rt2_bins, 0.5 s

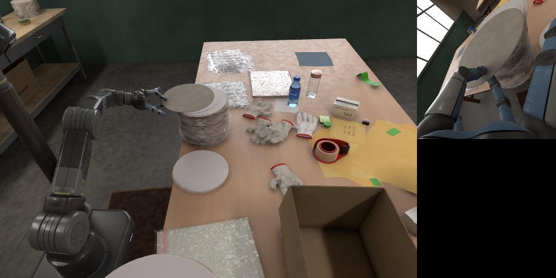R 183 688 222, 92 28 -26, -25 -7 -97, 0, tips 0 -9 147, 115 0 129, 0 7 146, -115 0 129. Camera 510 -374 914, -9 75 -66, 100 7 -5

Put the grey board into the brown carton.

0 119 125 135 128 128 128 255 128 139 119 120 128 135 128 111 113 136 128 135
